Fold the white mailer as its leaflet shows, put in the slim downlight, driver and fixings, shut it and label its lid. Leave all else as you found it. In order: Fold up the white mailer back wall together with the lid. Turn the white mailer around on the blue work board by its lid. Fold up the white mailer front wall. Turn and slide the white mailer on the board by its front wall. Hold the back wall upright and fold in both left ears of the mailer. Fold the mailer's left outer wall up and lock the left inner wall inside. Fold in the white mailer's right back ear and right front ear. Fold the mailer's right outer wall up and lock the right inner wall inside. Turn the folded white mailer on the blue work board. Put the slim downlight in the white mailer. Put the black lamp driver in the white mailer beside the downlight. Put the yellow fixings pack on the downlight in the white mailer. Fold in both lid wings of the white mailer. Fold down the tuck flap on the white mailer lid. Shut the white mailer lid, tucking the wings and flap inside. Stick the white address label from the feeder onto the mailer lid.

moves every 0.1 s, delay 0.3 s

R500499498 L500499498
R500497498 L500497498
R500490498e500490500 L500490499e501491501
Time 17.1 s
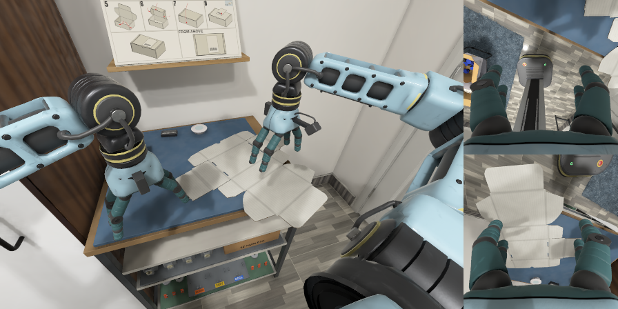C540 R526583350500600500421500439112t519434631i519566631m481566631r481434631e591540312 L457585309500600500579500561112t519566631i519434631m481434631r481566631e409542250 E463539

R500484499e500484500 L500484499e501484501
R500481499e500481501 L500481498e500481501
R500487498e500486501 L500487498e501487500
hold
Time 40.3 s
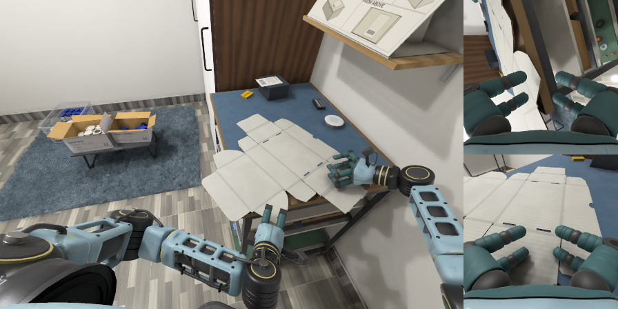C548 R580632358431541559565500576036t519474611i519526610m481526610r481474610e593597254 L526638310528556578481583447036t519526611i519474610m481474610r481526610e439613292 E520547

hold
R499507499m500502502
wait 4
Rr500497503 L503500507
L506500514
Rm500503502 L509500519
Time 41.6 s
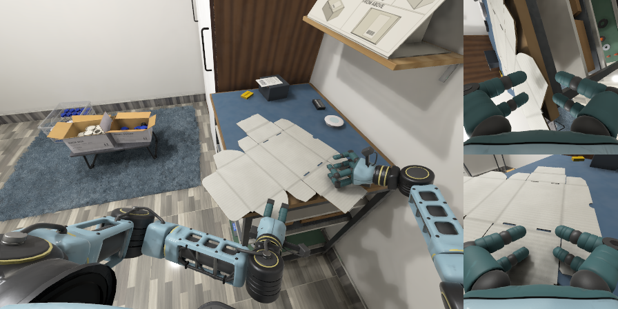C548 R580632358431541559565500576036t519474611i519526610m481526611r481474611e593597255 L528638315527556578481583447036t519526611i519474610m481474610r481526610e440612293 E520547

L502482511489500504500e509492511
Rr500496502 L501477509486499507500
L502474509484500510500
L505470508485501509500
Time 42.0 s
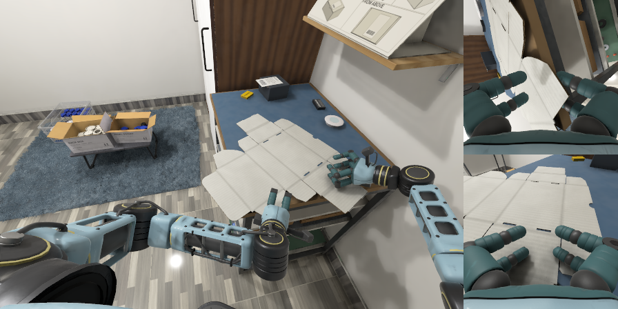C548 R580632358431541559565500576036t519474611i519526610m481526611r481474611e593597255 L531635321526561574480579442036t519526611i519474610m481474610r481526611e442611296 E520547

L508466508489504506500
L513461509498507499500
L517458510506510493500
L519459510513511490500
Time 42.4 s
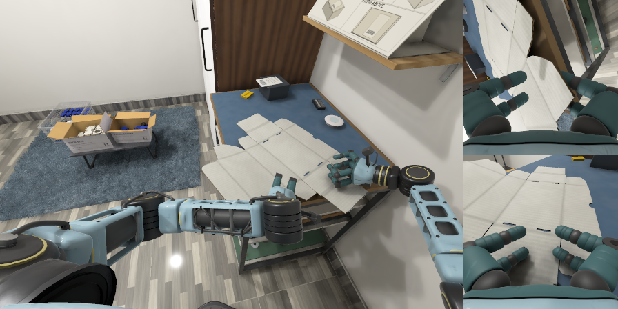C548 R580632358431541559565500576036t519474611i519526610m481526611r481474611e593597255 L531626324520576562472565429036t519527611i519474610m481474610r481526611e448608300 E520547

Rm500504502r500496503 L520460510517511489500e497487513
L521463511518510489500t500499499
L522465513518510489500
L524468515517511489500
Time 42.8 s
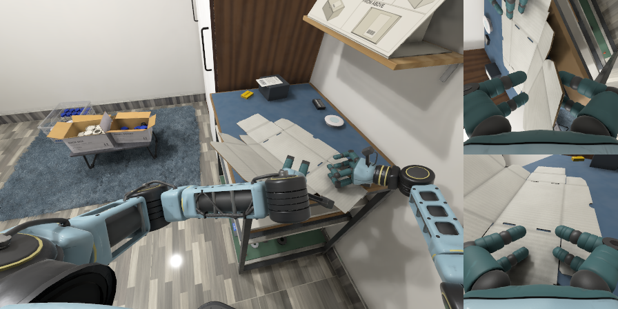C548 R580632358431541559565500576036t519474611i519526610m481526611r481474611e593597254 L538611327532569564469572438037t519527611i519474610m481474610r481526611e451604303 E520547

L527470518517512489500
L531474521516510489500
Rm500505501 L534477524515508489500t500499499
L538482527513505490500e515491504
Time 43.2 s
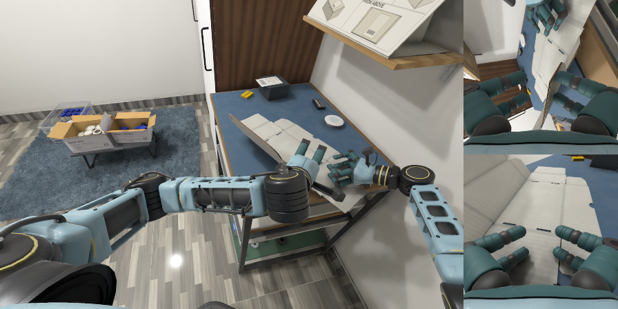C548 R580631358431541559565500576036t519474611i519526610m481526611r481474611e593597254 L546598332549549572473587459036t519527611i519474610m481474610r481526611e450599307 E520547

Rm500505502r500495503 L541488530510503491500t500499499e522490503
L543496531506501494500e529489501
L542505532
L534519531499501501500
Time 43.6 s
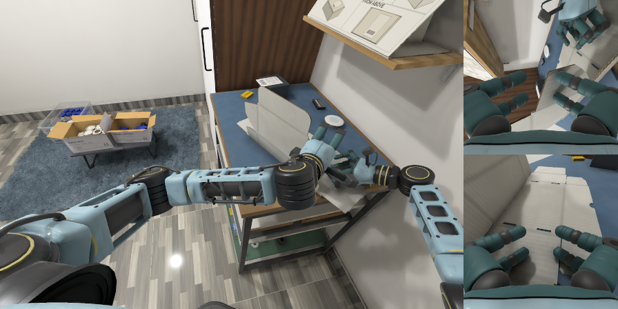C548 R580632358431541559565500576036t519474611i519526610m481526611r481474611e593597254 L559590341560529575481596477036t519526610i519474610m481474610r481526611e453597309 E520547

Rr500494503 L524532530496500503500
L513542529492500506500t500501501
L505546527488500509500
L500545524485500512500
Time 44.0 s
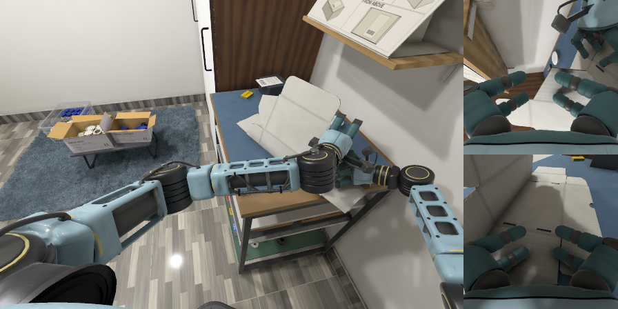C548 R580632358431541559565500576036t519474611i519526610m481526611r481474611e593597255 L573593352561526575484597480035t519525609i519474610m481474610r481526610e463593309 E520547

L497539519484500513500t500502501e511487503
L498526512486500511500
L502511506490500508500t500502501
Rr500494503 L510489496t500502501
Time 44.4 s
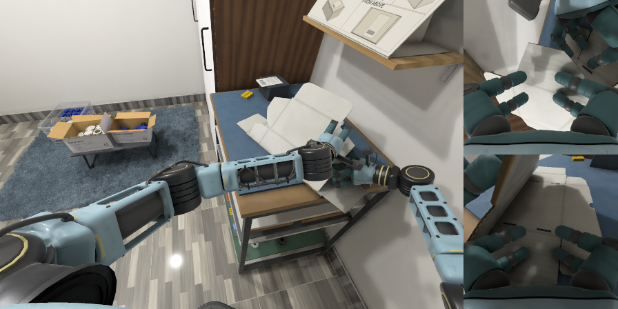C548 R580632358431541559565500576036t519474611i519526610m481526611r481474611e593597254 L575608361557542570473591467035t519525610i519474610m481474610r481526610e468592308 E520547

L515469489497500503500
L513455484496500503500t500502501
L504452481493500505500
Rr500493502 L488463477490500508500t500501501
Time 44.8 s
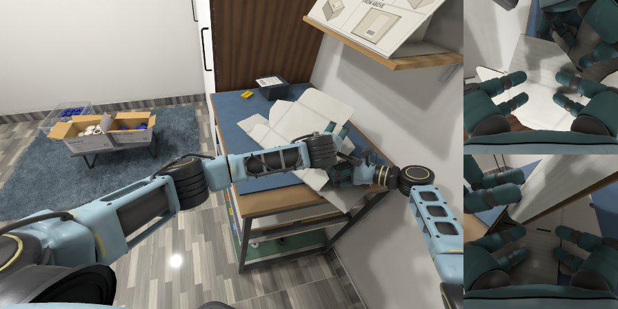C548 R580632358431541559565500576036t519474611i519526610m481526611r481474611e593597254 L576611362553555565466584457036t519526611i519474610m481474610r481526610e473587308 E520547

L472476473487500511500e492488510
L461487470485500513500
Rr500493503 L456494470485500513500
L456503470486499512500t500500499
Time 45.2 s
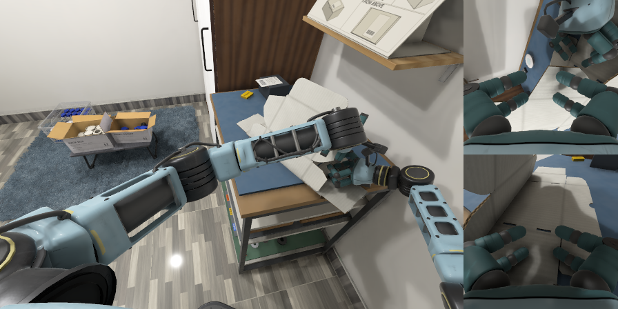C548 R580632358431541559565500576036t519474611i519526610m481526611r481474611e593597254 L576596354549564559460577450037t519527612i519474610m481474610r481526610e477580310 E520547

L456511470488498510500t500499499
L457516470489497509500
L459517472491496508500
L472512481494497505500
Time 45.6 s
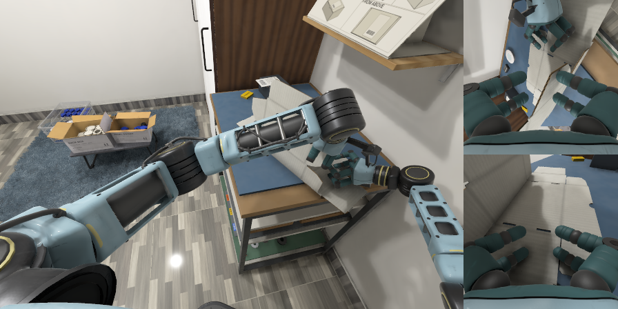C548 R580632358431541559565500576036t519474611i519526610m481526611r481474611e593597254 L561594343539579547450561439037t519527611i519474610m481474610r481526610e471580313 E520547

L485507491
hold
hold
L500501500499500501500
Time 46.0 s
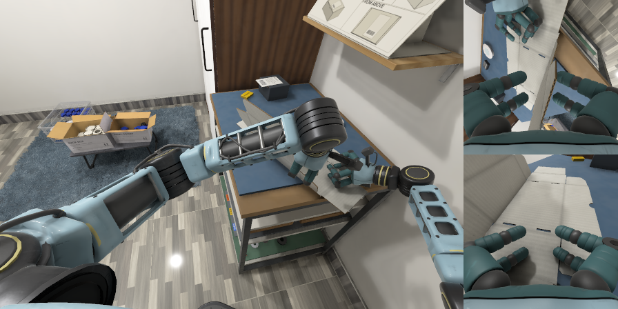C548 R580632358431541559565500576036t519474611i519526610m481526611r481474611e593597254 L549599334532586541448552432036t519527611i519474610m481474610r481526610e464585313 E520547

hold
hold
R499495498 L497500502502500503500t500497498i500503499m500503499r500496499
R498481495m500506503 L495500503504500506500
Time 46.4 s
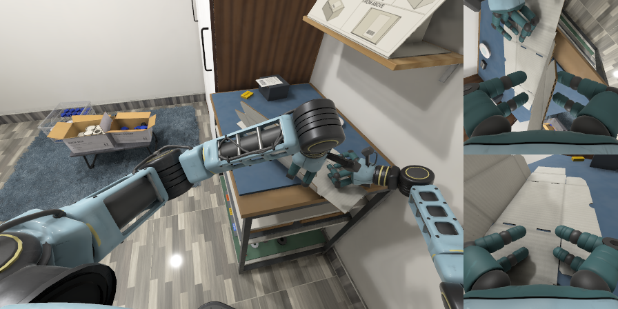C548 R580632358431541559565500576036t519474611i519526610m481526611r481474611e593597254 L549600333531586540448550431036t519527611i519474610m481474610r481526610e463586313 E520547

R496464485 L494500503506500508500t500497499i500503499m500503499
R492452472m500500499r500500499 L493500501507501509500t500495499i500505499m500504499r500494499
R489448460m500498498r500502498 L492500500507501509500t500495500i500506500m500506500
R486448455r500503497 L492500501506501509500t500495500i500505500m500505500r500494500
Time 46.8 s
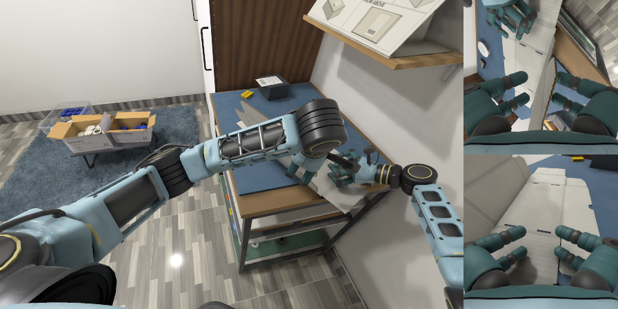C548 R580628356431541559565500576036t519474611i519526610m481529613r481471613e594597252 L547600334527587542445549433032t519524609i519476610m481476610r481523610e463585312 E520547

R486449454 L493501502506501509500t500495500i500505500m500505500r500495500
R485449454m500499499r500501499 L493501502506501509500t500495500i500505500m500505500r500495500
R486448454e522486463 L493501502506501509500t500495500i500505500m500505500r500495500
R486451456e520483467 L492501502506500509500t500495500i500505500m500505500r500495500
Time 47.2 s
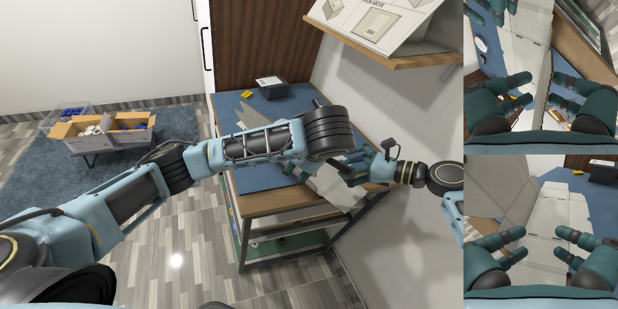C548 R576611344431541560566500575036t519474611i519526610m481527611r481473611e602599238 L545600335518586549439548437021t519519609i519482609m481481609r481517609e464583313 E520547

R490466469 L492501502506500509500t500495500i500505500m500505500r500495500
L493500502506501509500t500495500i500505500m500505500r500495500
R497495496 L493501502506501509500t500495500i500505500m500505500r500495500
L493501503506501509500t500495500i500505500m500505500r500495500e504491502
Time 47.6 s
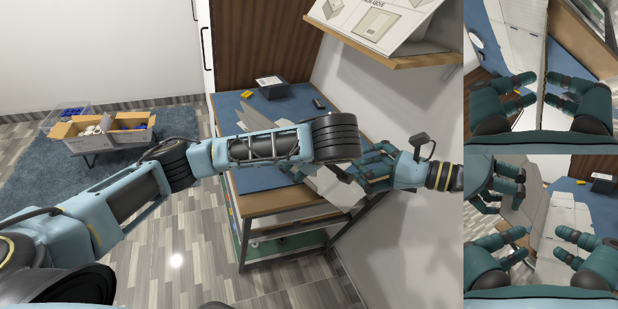C548 R572593328431541560566500575036t519474611i519526610m481526611r481474611e610595224 L542600336509583555433546441009t519512609i519488609m481487609r481512609e466581314 E520547

Lt500499500i500501500m500503500r500499500
L496500500502500503500t500496496i500508493m500508493r500492493
L498500500t500491491i500515486m500515485r500484485
Lt500487488i500520480m500519479r500480478
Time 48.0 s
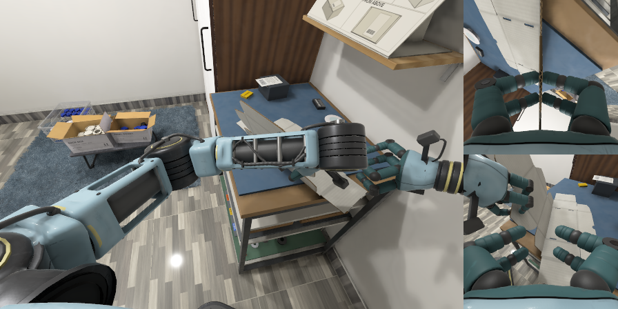C548 R571591326431541559565500576036t519474611i519526610m481526611r481474611e611593221 L540601337500579561427542445000t519507610i519492610m481492610r481508610e467578314 E520547

Li500518482m500518481r500481480
Lt500489490i500518483r500482481
Li500517484
L498500498t500489491
hold
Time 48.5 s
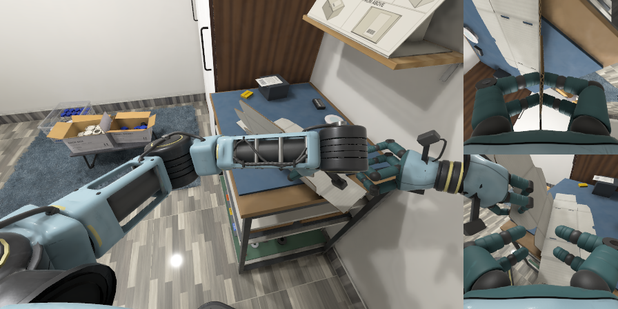C548 R571591326430541559565500576036t519474611i519526610m481526611r481474611e611593221 L540601337499579561427541446000t519506607i519494607m481494608r481506608e467577315 E520547

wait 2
L494497504497505505500e495487506
L489495509494511510500e490476511
L482493513493515513500e482472514
L477494513494518511500e475474514
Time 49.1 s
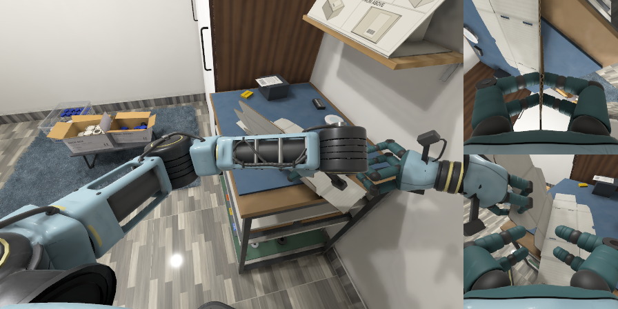C548 R571591326430541559565500576036t519474611i519526610m481526611r481474611e611593221 L540601337499579561427541446000t519506607i519494607m481494608r481506608e467577315 E520547

L471495512496520508500e461478514
L466497512498522504500e449485512
L463499513499522502500
L463500514499522501500
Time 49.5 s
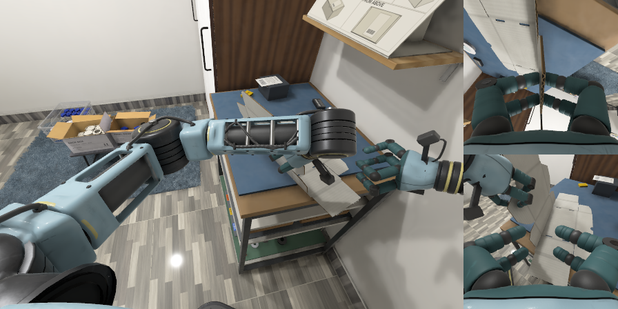C548 R571591326430541559565500576036t519474611i519526610m481526611r481474611e611593221 L535599340498583556415528456000t519506607i519494607m481494608r481506608e461569319 E520547

L464500516499522500500
L466500517500523500500
L467500519500523500500e450504490
L469499520500523501500
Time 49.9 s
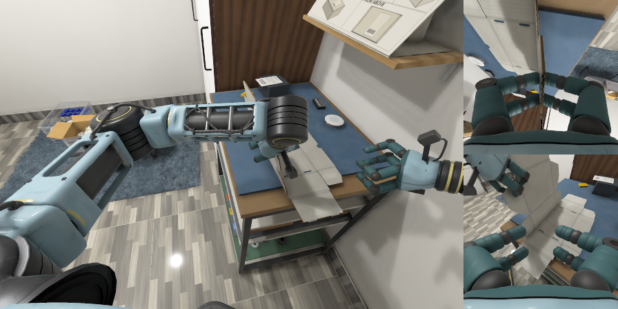C548 R572591326430541559565500576036t519474611i519526610m481526611r481474611e612593221 L523599345510584553405524480000t519506607i519494607m481494608r481506608e442565322 E520547

L471499522500523501500
L474499523500523500500
L476500524500523500500
L477500525500523500500
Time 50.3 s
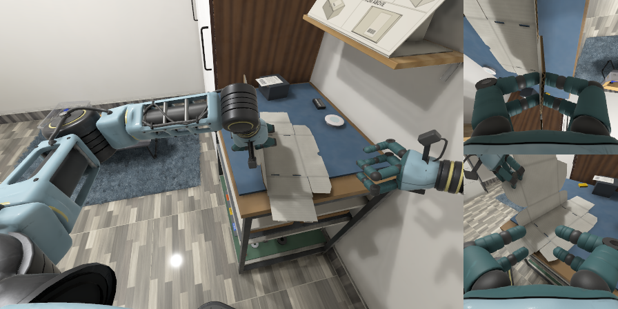C548 R572591326430541559565500576036t519474611i519526610m481526611r481474611e612593221 L512599352525584548403525507000t519506607i519494607m481494608r481506608e424566319 E520547

L479500526501523500500
L482499526501523500500
L484499526501523500500
L486499527500523500500
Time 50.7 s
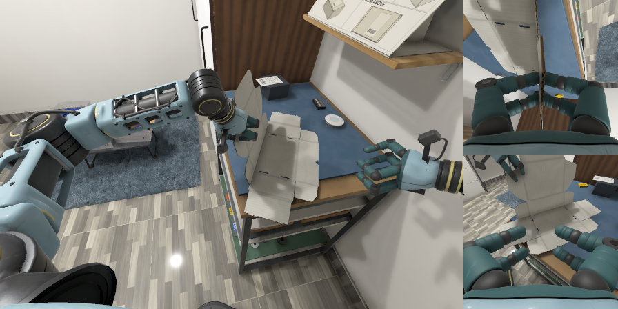C548 R572590326430541559565500576036t519474611i519526610m481526611r481474611e612593221 L504599360537584539409525534000t519506607i519494607m481494607r481506608e412566314 E520547

L489500527500523500500i500517485r500482480
L491500527501523500500
L494499526501523500500
L496499526501523501500
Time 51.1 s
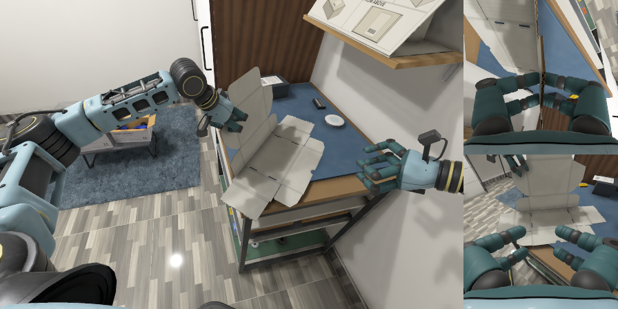C548 R572590326431541559565500576036t519474611i519526610m481526611r481474611e612593221 L498598369547584527422525558000t519506607i519494607m481494607r481506608e409566313 E520547

L498499526501523501500
L500499525501523500500
L502499524501523500500
L504500522501522500500
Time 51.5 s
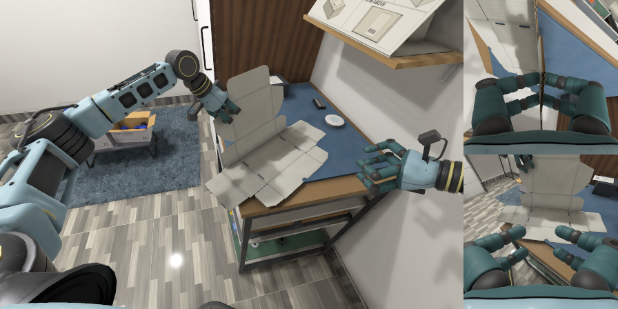C548 R572591326431541559565500576036t519474611i519526610m481526611r481474611e612593221 L496599379553584513442525577000t519506607i519494607m481494607r481506608e416566316 E520547

L503499514501515500500
hold
hold
L498499499502500501500
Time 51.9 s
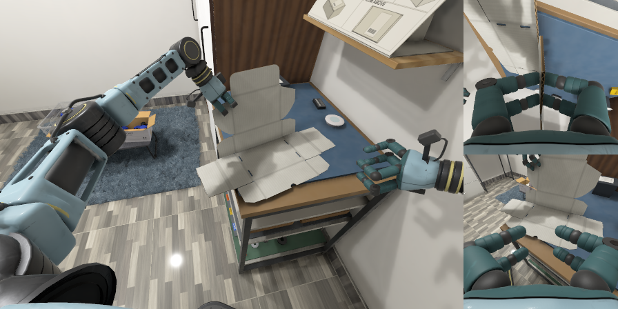C548 R572590326431541559565500576036t519474611i519526610m481526611r481474611e612593221 L496599388555584497466525590000t519506607i519494607m481494607r481506608e432563321 E520547

hold
hold
hold
L501499494
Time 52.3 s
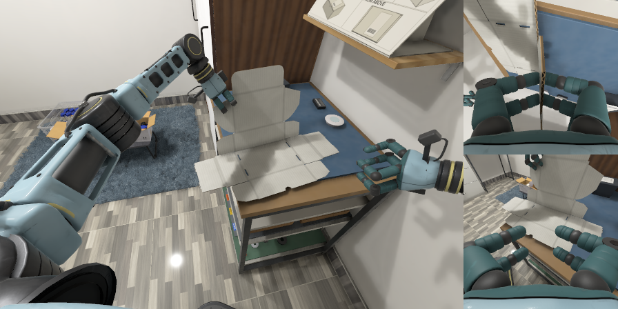C548 R572590326431541559565500576036t519474611i519526610m481526611r481474611e612593221 L497598390554584494471525593000t519506607i519494607m481494607r481506608e438561322 E520547

L502499490
L502500491
hold
hold
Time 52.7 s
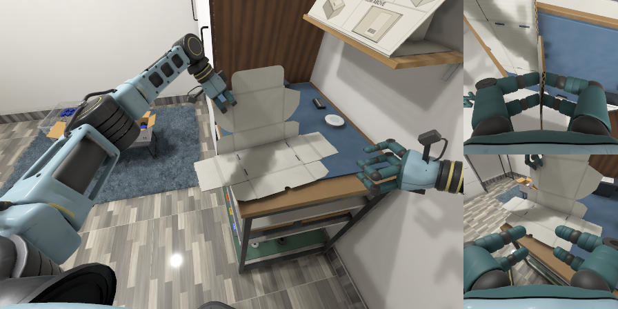C548 R572591326430541559565500576036t519474611i519526610m481526611r481474611e612593221 L497598389554584495471524593000t519506607i519494607m481494607r481506608e437562322 E520547

hold
Lt500492494i500513489m500514487r500485486
L500502499t500497498i500505497m500505496r500494496
L499502500t500501500i500499500m500499500r500501500
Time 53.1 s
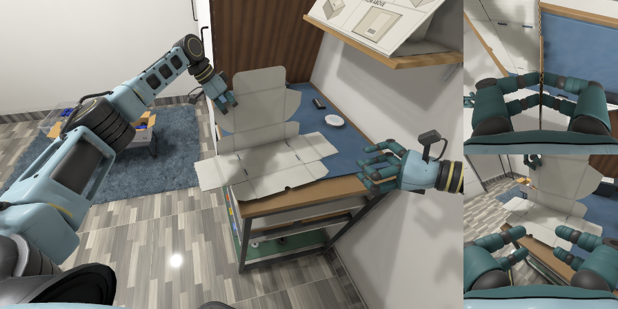C548 R572591326430541559565500576036t519474611i519526610m481526611r481474611e612593221 L497598388554584496471523593000t519506607i519494607m481494607r481506607e435562322 E520547

Lt500503500i500497500m500497500r500503500
L499503501t500505500i500495500m500495500r500505500
Lt500515501i500483501m500483501r500518501
L499501501t500527510i500470510m500472510r500532509
L499499500t500525514i500474513m500475513r500527513
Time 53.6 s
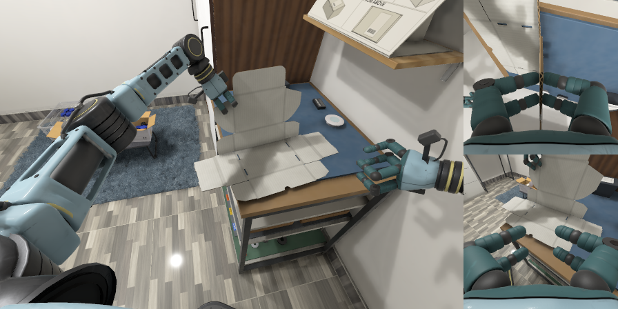C548 R572591326430541559565500576036t519474611i519526610m481526611r481474611e612593221 L497598388554584495471524593001t519509607i519491608m481491608r481508608e435562322 E520547

L497497502i500483511m500483511r500517511
L494494504r500506506
L488485504
L483477502
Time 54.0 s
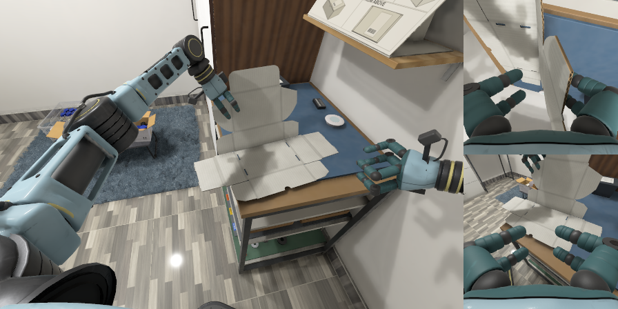C548 R572590326431541559565500576036t519474611i519526610m481526611r481474611e612593221 L497599389554584495471524593054t519535619i519465618m481466618r481536618e436562322 E520547

L478470495500500500500
L476469485e472491497
L475472469e452499489
L476478456e444505484
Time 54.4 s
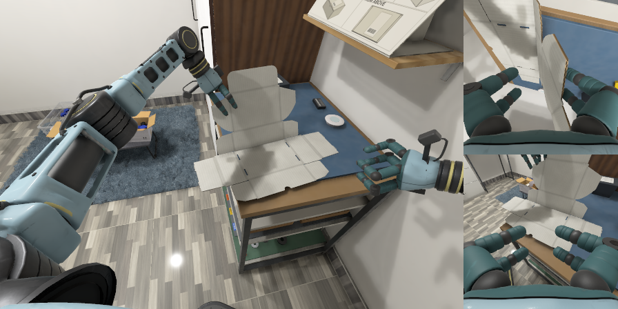C548 R572591326430541559565500576036t519474611i519526610m481526611r481474611e612593221 L493593390554584495471524593062t519539622i519461622m481461622r481539622e436560322 E520547

L483487462e458505486
L491494478
hold
hold
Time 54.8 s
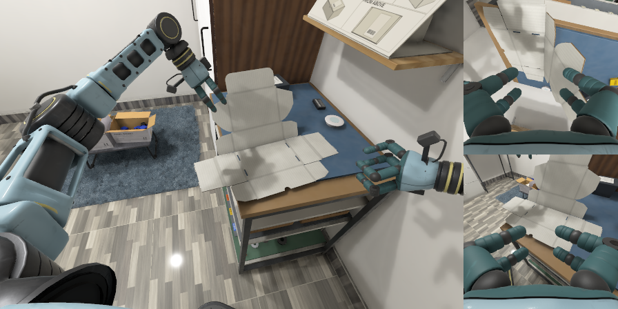C548 R572591326430541559565500576036t519474611i519526610m481526611r481474611e612593221 L485585380554584496471523593062t519539622i519461622m481461622r481539622e421559319 E520547

hold
hold
hold
L500499498
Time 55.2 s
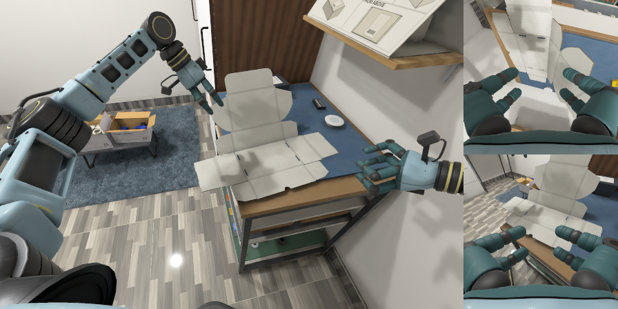C548 R572591326430541559565500576036t519474611i519526610m481526611r481474611e612593221 L483584377554584495471524593062t519539622i519461622m481461622r481539622e416560316 E520547

hold
hold
hold
hold
B502505499
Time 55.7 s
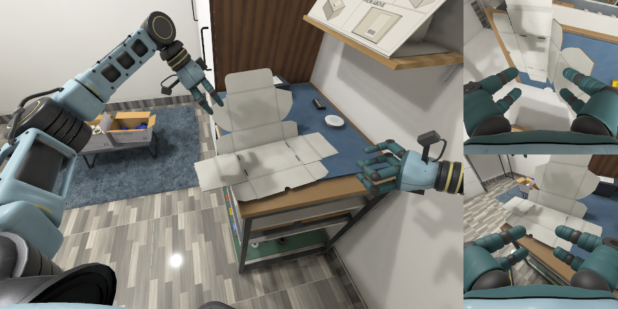C548 R572591326431541559565500576036t519474611i519526610m481526611r481474611e612593221 L483584377554584495471524593062t519539622i519461622m481461622r481539622e416560317 E520547

B504514497
B507524495
B510533493
B514541491
